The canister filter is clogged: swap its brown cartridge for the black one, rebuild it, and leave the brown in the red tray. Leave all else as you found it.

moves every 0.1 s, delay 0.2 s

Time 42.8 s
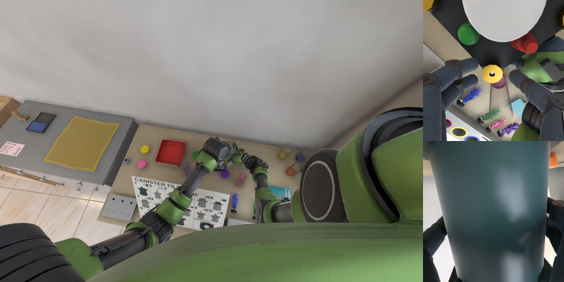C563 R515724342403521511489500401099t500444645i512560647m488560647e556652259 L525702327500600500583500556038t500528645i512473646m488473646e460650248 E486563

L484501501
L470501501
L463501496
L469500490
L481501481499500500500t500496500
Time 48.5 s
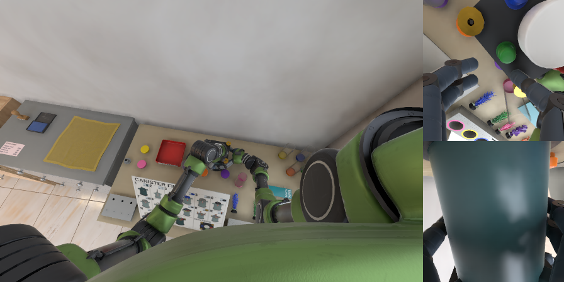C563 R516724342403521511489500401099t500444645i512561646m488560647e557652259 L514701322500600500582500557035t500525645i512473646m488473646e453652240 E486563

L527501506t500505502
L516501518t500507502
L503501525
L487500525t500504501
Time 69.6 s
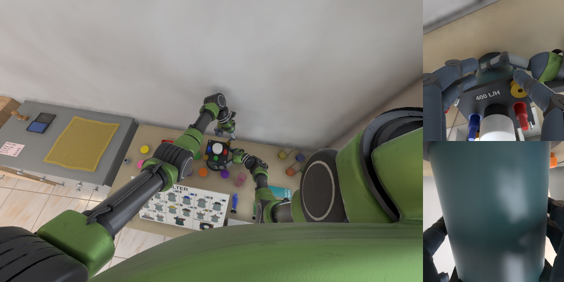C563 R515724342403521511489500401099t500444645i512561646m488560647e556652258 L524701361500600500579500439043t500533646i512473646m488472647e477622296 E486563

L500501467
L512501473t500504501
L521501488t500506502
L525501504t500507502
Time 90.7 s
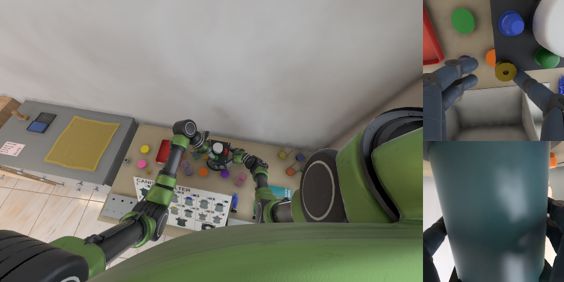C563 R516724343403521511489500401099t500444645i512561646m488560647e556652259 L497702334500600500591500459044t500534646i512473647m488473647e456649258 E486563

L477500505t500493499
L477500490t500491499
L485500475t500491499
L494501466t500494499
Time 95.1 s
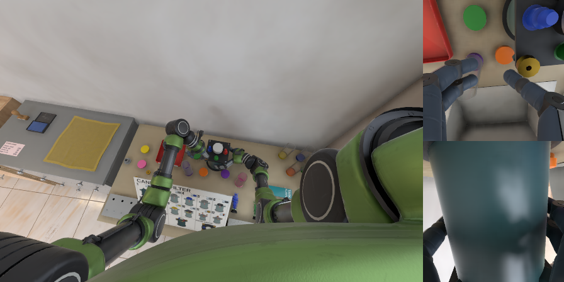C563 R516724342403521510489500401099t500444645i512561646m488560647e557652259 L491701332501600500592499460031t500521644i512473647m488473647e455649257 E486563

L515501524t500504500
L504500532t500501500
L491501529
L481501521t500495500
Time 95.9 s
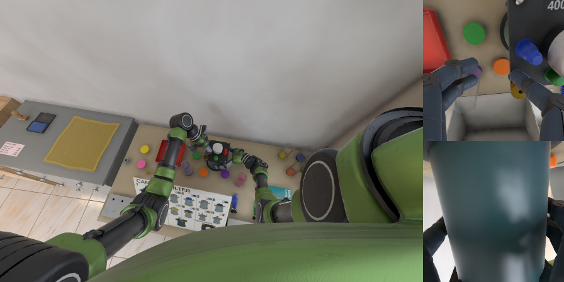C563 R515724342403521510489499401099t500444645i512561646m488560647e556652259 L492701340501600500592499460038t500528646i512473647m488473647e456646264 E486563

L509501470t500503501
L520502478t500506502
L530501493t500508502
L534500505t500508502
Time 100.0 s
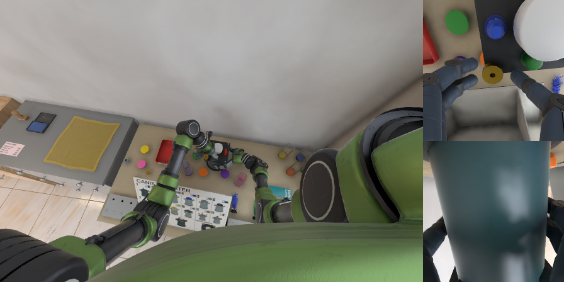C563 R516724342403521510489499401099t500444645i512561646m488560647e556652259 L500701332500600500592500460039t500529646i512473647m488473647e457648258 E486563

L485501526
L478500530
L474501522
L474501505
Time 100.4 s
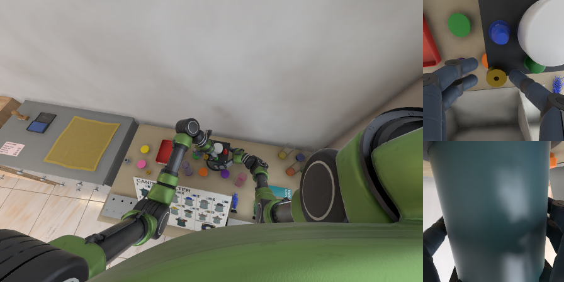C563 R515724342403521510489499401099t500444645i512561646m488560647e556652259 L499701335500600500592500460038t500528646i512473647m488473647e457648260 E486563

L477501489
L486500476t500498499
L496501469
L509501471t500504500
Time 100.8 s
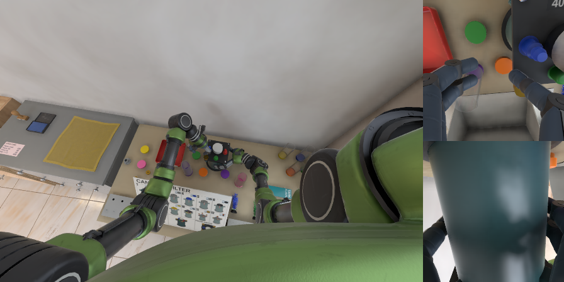C563 R516724342403521510489499401099t500444645i512561646m488560647e556652259 L491701339501600500592499460036t500526645i512473647m488473647e455648261 E486563

L519501479t500506501
L524501495t500508502
L523501511t500507502
L515501524
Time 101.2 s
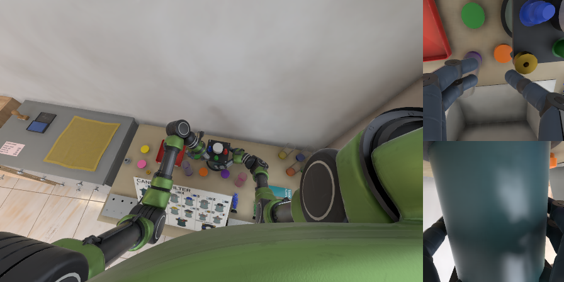C563 R516724342403521510489499401099t500444645i512561646m488560647e557652259 L493701331500600500592500460036t500526645i512473647m488473647e455649255 E486563

L504500531
L491501528t500498500
L481501520t500495499
L477501504t500494499
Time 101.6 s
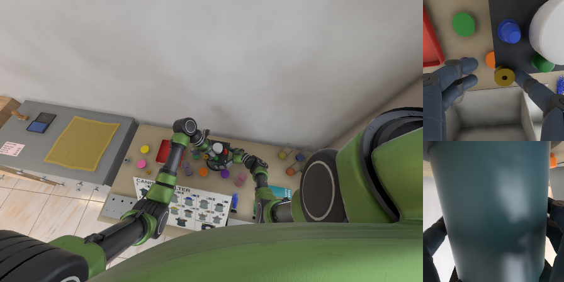C563 R515724342403521510489499401099t500444645i512561646m488560647e556652259 L497701337500600500592500460044t500534646i512473647m488473647e457647263 E486563

L478501489t500494499
L485500476t500495499
L496501468
L508502470t500501500
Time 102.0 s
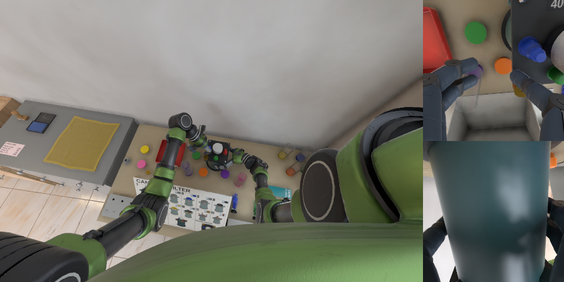C563 R515724342403521510489499401099t500444645i512561646m488560647e556652258 L492701339501600500592499460038t500528645i512473647m488473647e456647262 E486563

L519502478t500504501
L529501493t500506501
L533500505t500504501
L526500508t500503501
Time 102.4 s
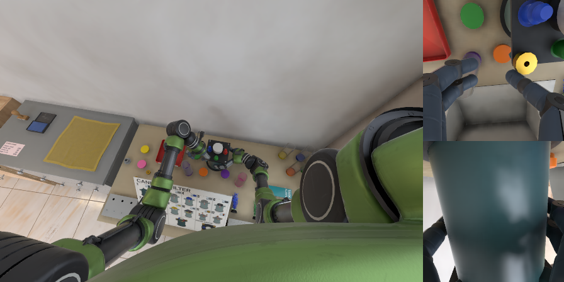C563 R516724342403521510489499401099t500444645i512561646m488560647e556652259 L492701331500600500592499460035t500525645i512473647m488473647e454649255 E486563

Lt500501501
hold
Lt500499500
hold
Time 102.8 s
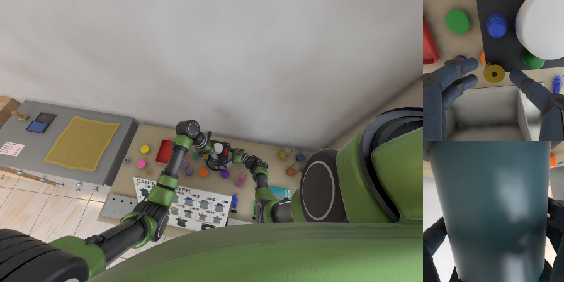C563 R515724342403521510489499401099t500444645i512561646m488560647e556652259 L500701332500600500592500460039t500529646i512473647m488473647e457648258 E486563

hold
Lt500491500i500509500m500508500
Lt500487500i500512500m500512500
Lt500488500i500512500m500512500
Lt500496498i500502499m500502499
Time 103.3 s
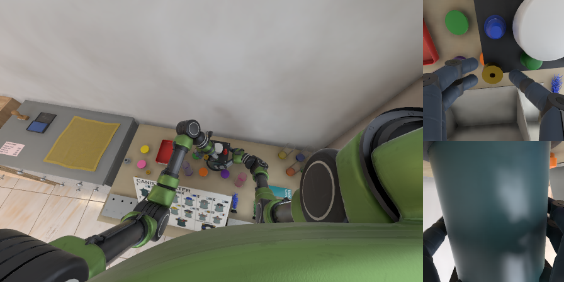C563 R516724342403521510489499401099t500444645i512561646m488560647e556652259 L501701332500600500592500460031t500524646i512477647m488476647e457648258 E486563

Lt500494497i500505498m500503498
Lt500489495i500509496m500506497
Lt500492497i500508497m500505498
Li500507498
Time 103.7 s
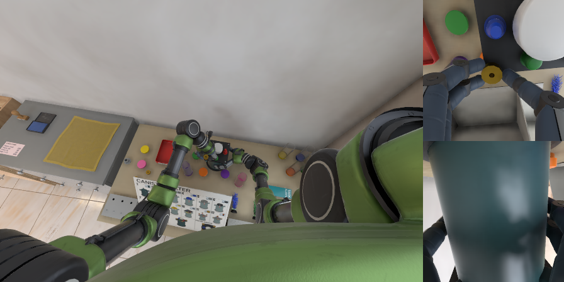C563 R516724342403521510489499401099t500444645i512561646m488560647e556652259 L501701332500600500592500460019t500518645i512481647m488482646e457648258 E486563

L500500501500498500500
L501500501500493500500
L501499501500489500500
L501499501500486500500
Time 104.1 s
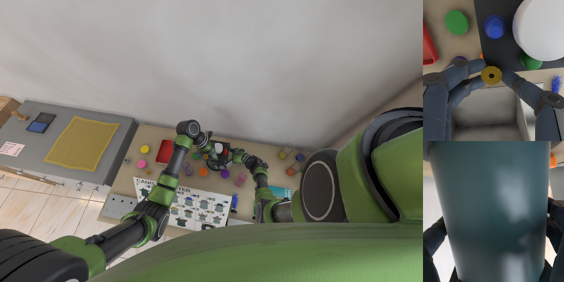C563 R515724342403521510489499401099t500444645i512561646m488560647e556652259 L501701332500600500592500461017t500517645i512482646m488483646e457648257 E486563

L500498500500487500500
L500497500
L500496500
hold
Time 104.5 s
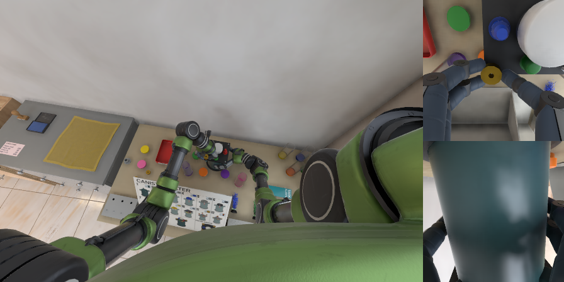C563 R516724342403521510489499401099t500444645i512561646m488560647e556652259 L501701332500600500596500474017t500517645i512482646m488483646e456649255 E486563

hold
hold
hold
L497496500
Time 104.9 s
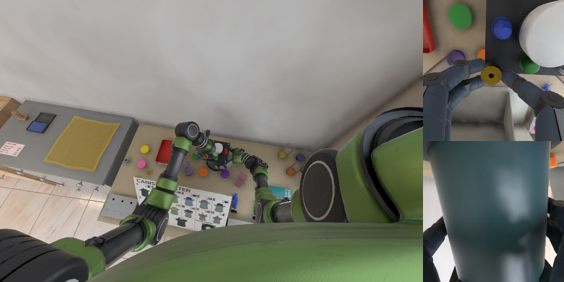C563 R516724342403521510489499401099t500444645i512561646m488560647e556652259 L501700332500600500597500476017t500517645i512482646m488483646e456649255 E486563

L493492500
L482492499501499501500
L470494498502499501500
L453497497503499502500i500508497
L441499496503499502500
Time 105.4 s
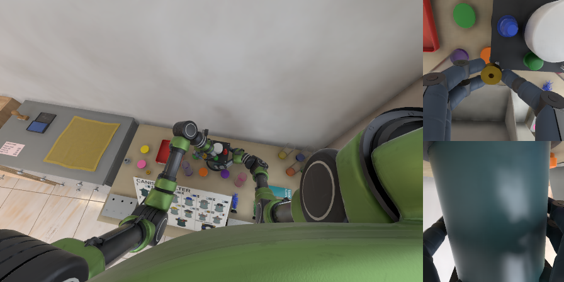C563 R515724342403521510489499401099t500444645i512561646m488560647e556652259 L496698332500600501597500476017t500517645i512482646m488483646e455650253 E486563

L433500495504498503500
L429500494504498503500
L428500494504498503500t500492498i500509497m500505499
L428500495504499503500t500491497i500510497m500506499
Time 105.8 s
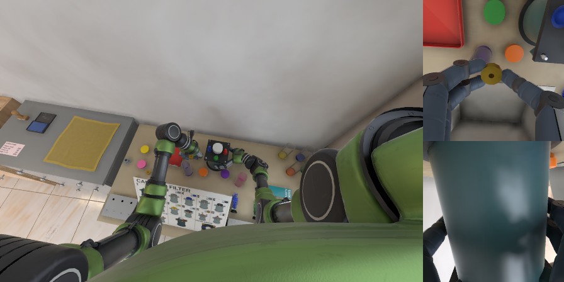C563 R516724342403521510489499401099t500444645i512561646m488560647e556652259 L477697331498600505598503478017t500517645i512482646m488483646e451651247 E486563

L428500495503499503500t500489496i500511496m500507498
L428500495504499503500
L428500495504498503500m500508497
L428502494504498503500
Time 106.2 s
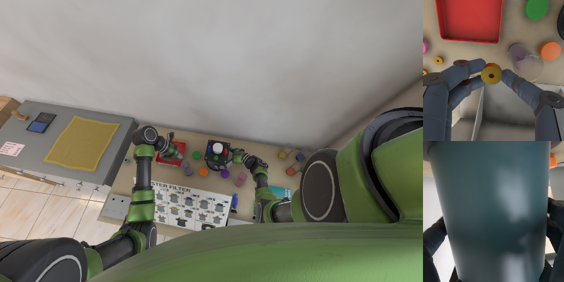C563 R516724342403521510489499401099t500444645i512561646m488560647e556652259 L457697330496600509598506479017t500517645i512482646m488483646e448651244 E486563

L428508494503498504500
L430516495503499504500
L434526495503499503500
L438536496503499503500
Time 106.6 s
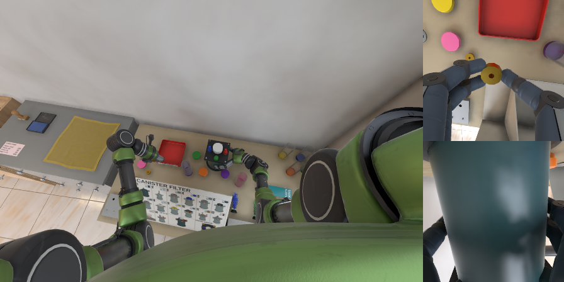C563 R516724342403521510489499401099t500444645i512561646m488560647e556652259 L434698328493599513598509482017t500517645i512482646m488484646e446651243 E486563

L442544496503499503500
L445549496503499503500
L450553496503499503500
L453553497
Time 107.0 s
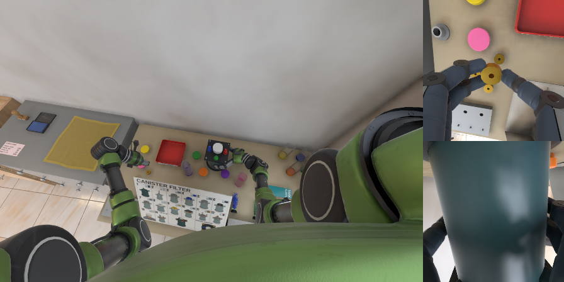C563 R516724342403521510489499401099t500444645i512561646m488560647e556652259 L412711327491598517598512483017t500517645i512482646m488484646e442651246 E486563

L462547497501499501500
L471539498499498500500
L484532499496498498500
L492529501492497496500
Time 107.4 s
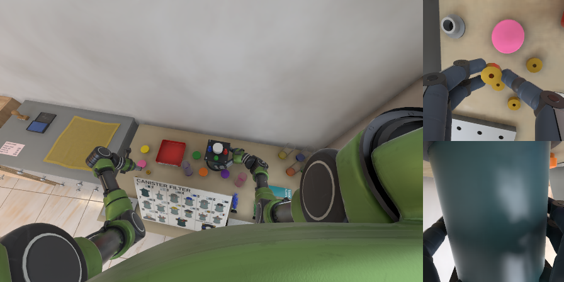C563 R516724342403521510489499401099t500444645i512561646m488560647e557652259 L398727326490598518598513484017t500517645i512482646m488484646e436649251 E486563

L497526502490497495500
L499523502489497494500
L501517501491497495500
L501511501494498497500
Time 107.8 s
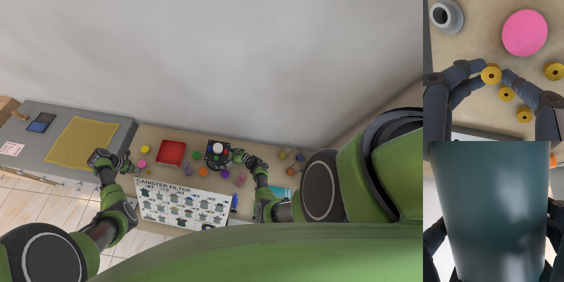C563 R516724342403521510489499401099t500444645i512561646m488560647e557652259 L396736326494599509599507487017t500517645i512482646m488484646e430646260 E486563

L501505500496499498500
Lt500494498i500508497m500504499
hold
hold
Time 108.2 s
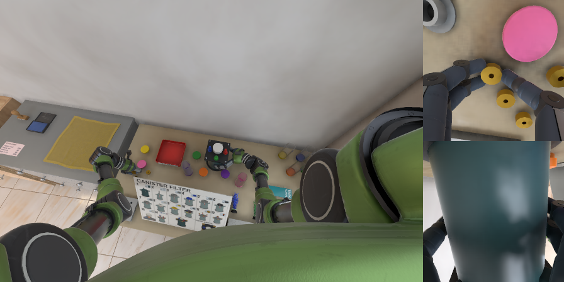C563 R516724342403521510489499401099t500444645i512561646m488560647e557652259 L396739326497600503599504488017t500517645i512482646m488484646e426644265 E486563

Lt500493498
hold
R500508497t500522500i500481501m500481501 Lt500496499i500504499m500502499
R500505497t500501500i500500501m500500501 Lt500500499i500500501m500500501
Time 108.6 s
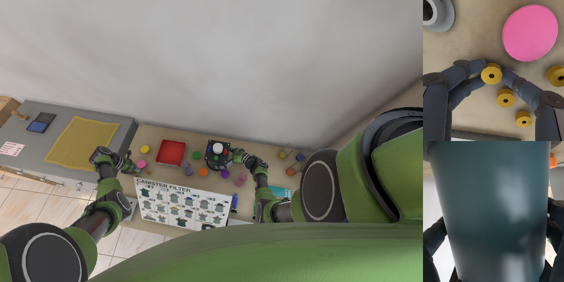C563 R516724342403521510489499401099t500444645i512561646m488560647e557652259 L396739326497600503599503488017t500517645i512483646m488483646e426643265 E486563

R500501497t500498500i500501500m500501500 L501499501t500501500i500498500m500498500
R500497497t500498500i500502500m500502500 Lt500503500i500498500m500497500
R500492498t500498500i500503500m500503500 L501494499t500504500i500497499m500496499
Rt500490500i500508500m500508500 L502487498t500509500i500492500m500492500
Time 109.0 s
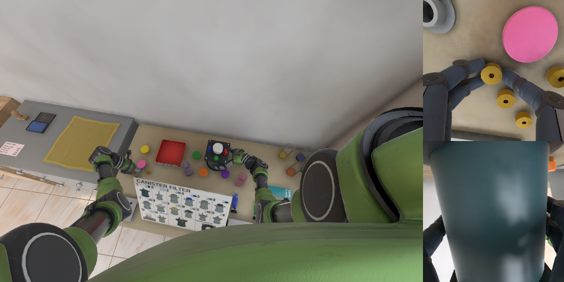C563 R516725341403523511489500401105t500441645i512562646m488562647e556652257 L396738326497600502599503488020t500519645i512481647m488482646e426643264 E486563

R500495498t500483500i500511500m500511500 L506478498501500500500t500516500i500484500m500484500
R501497498t500487501i500508500m500508500 L515470499503500501500t500522501i500477501m500477501
R503496499 L525465500504500501500t500526500i500474500m500473500
R508493499 L534462500505501501500t500528500i500472500m500472500
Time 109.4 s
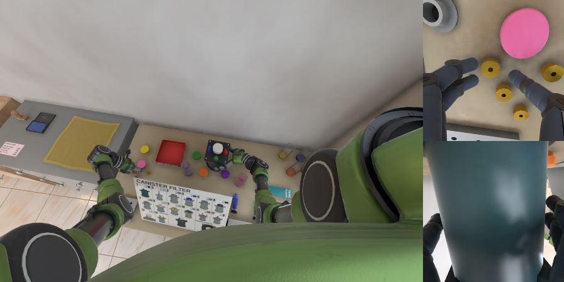C563 R516723341403523511489500401126t500425645i512574646m488573647e556652255 L398733326497600503599504488051t500535645i512466647m488467647e429645260 E486563

R517490498 L538460500505501500500t500528500i500472500m500472500
R529489497 L540460500505501500500t500523500i500478500
R539489496 L540460500506501499500i500486499m500485499
R546489495 L541460500506501499500t500506499
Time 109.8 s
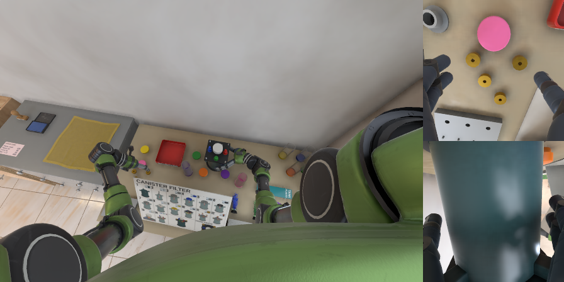C563 R518721340403523511489500401126t500425646i512574646m488574647e555652254 L407722326496600508599505487112t500565646i512435648m488436647e436649253 E486563

R544490495 L541460500506501499500
R537491496 L541460500505501499500t500501500
R527494496 L540460500505501498500
R519497497 L540460500505502498500
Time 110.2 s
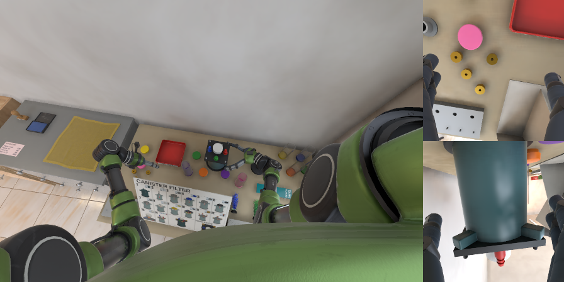C563 R533717339403522511489500401126t500425646i512574646m488574647e554652254 L421708326496599515599506487126t500575645i512426647m488426646e444651243 E486563

R514500496500500499500 L540461500505502497500
R511501496 L540461500
R508501497 L540466500504501497500
R505501498 L540473500503501497500
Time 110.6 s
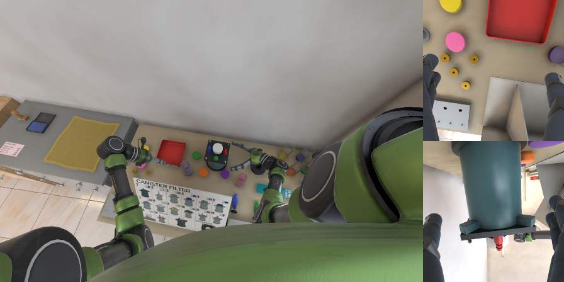C563 R538717338403523511489500401126t500425646i512574646m488574647e555652255 L432697326499598520599504485126t500575646i512426647m488426646e446652239 E486563

L540483500503501497500
L540491500503501497500
L539496500503501497500
L539499500502502496500
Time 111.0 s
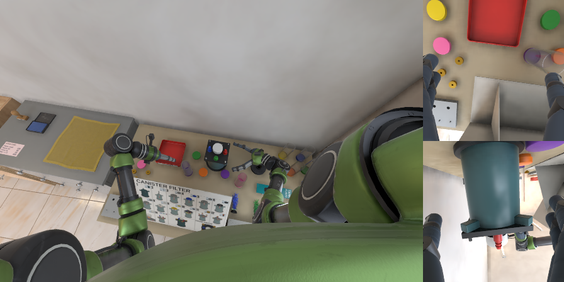C563 R540717338403523511489500401126t500425646i512574646m488574647e555652256 L445689327501597523599502485126t500575646i512426647m488426646e448652235 E486563

L539500500
L539500501501502496500
L539500501
L540500501500501497500
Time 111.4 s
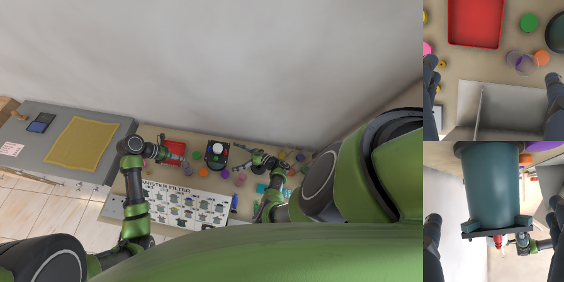C563 R540717338403523511489500401126t500425646i512574646m488574647e555652256 L459689327505597524599499483126t500575646i512426647m488426646e449652232 E486563

L540500500500501497500
L540499500499501497500
L539499500
R500499499 L539499501499501498500
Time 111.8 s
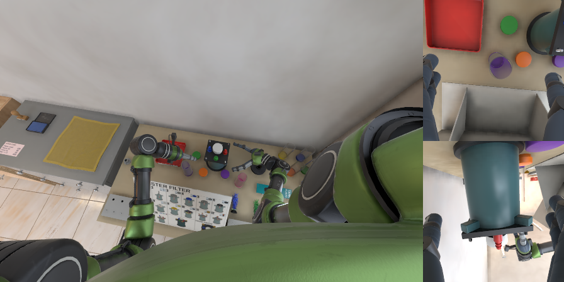C563 R540717338403523511489500401126t500425646i512574646m488574647e555652256 L470689327508597524598497482126t500575646i512426647m488426646e449652232 E486563

L540500501499501498500
L540500501498501498500
L540500500498501499500
L540499501498501499500
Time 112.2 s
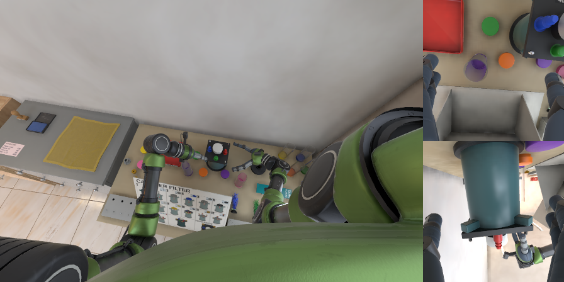C563 R540717338403523511489500401126t500425646i512574646m488574647e555652256 L483689327510597523598495481126t500575646i512426647m488426646e449652234 E486563

L540499500498502499500
L540500500498501500500
L539499503497501500500
L537499508496501501500
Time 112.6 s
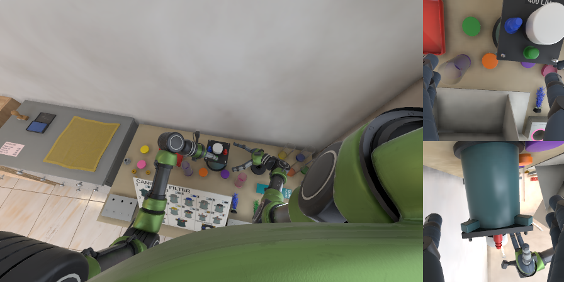C563 R540717338403523511489500401126t500425646i512574646m488574647e555652256 L497689328511597520598494480126t500575646i512426647m488426646e450652239 E486563

L533499515494501503500
L527500522492501504500
L523499528490500505500
L520499532489500506500
